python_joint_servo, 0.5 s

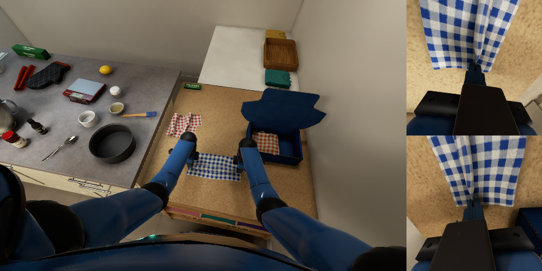R joints -10 19 59 1 -84 -80, 505 -139 30, -11 0 -99, 99 -1 -11, 2. L joints -11 19 58 1 -83 -79, 505 129 30, -10 0 -99, -99 1 10, 2. Torso joints 824. Base. Head 7 56. Camera 101 8 938, 55 7 -83, 12 -99 0
right.servo_j([-0.170, 0.330, 1.024, 0.019, -1.458, -1.394])
right.gripper.move(0.002)
left.servo_j([-0.193, 0.338, 1.010, 0.017, -1.452, -1.387])
left.gripper.move(0.002)
torso.move(0.824)
base.move(0.000, 0.000, 0.000)
head.move(0.120, 0.979)

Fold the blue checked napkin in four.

right.servo_j([-0.171, 0.318, 1.001, 0.011, -1.368, -1.392])
right.gripper.move(0.005)
left.servo_j([-0.195, 0.336, 0.974, 0.007, -1.368, -1.385])
left.gripper.move(0.000)
